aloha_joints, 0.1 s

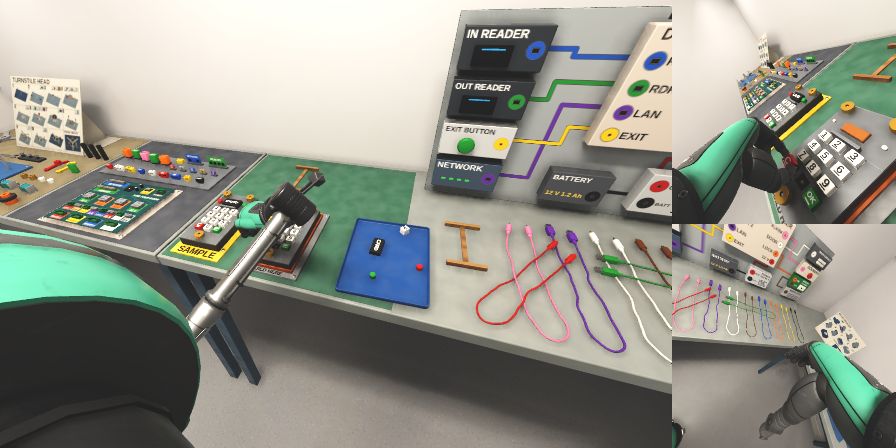R joints 118 106 -67 134 -89 103 -137, 289 -398 363, -1 1 -100, 94 -34 -1, 96, tips 15 -12 123, 21 106 124, 4 106 125, -13 107 122, -28 104 102. L joints 8 27 3 113 -24 -109 79, 414 470 64, 11 22 -97, 2 -98 -22, 6, tips 15 -32 124, 16 -61 125, 7 -45 63, -10 -42 56, -22 -42 51. Torso joints 321. Base. Camera 96 47 505, 64 43 -64, 54 -84 -3
[0.132, 0.473, 0.059, 1.977, -0.415, -1.895, 1.379, 0.06, 0.015, -0.032, 0.124, 0.016, -0.061, 0.125, 0.007, -0.045, 0.063, -0.010, -0.042, 0.056, -0.022, -0.042, 0.051, 2.058, 1.854, -1.171, 2.334, -1.552, 1.798, -2.389, 1.00, 0.015, -0.012, 0.123, 0.021, 0.106, 0.124, 0.004, 0.106, 0.125, -0.013, 0.107, 0.122, -0.028, 0.104, 0.102, 0.321, 0.000, 0.000, 0.000]

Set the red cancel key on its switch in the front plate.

[0.130, 0.471, 0.058, 1.975, -0.416, -1.892, 1.382, 0.00, 0.018, -0.045, 0.121, 0.018, -0.049, 0.122, 0.007, -0.045, 0.063, -0.010, -0.043, 0.056, -0.021, -0.041, 0.051, 2.058, 1.854, -1.171, 2.334, -1.552, 1.798, -2.389, 1.00, 0.015, -0.012, 0.123, 0.021, 0.106, 0.124, 0.004, 0.106, 0.125, -0.013, 0.107, 0.122, -0.028, 0.104, 0.102, 0.321, 0.000, 0.000, 0.000]
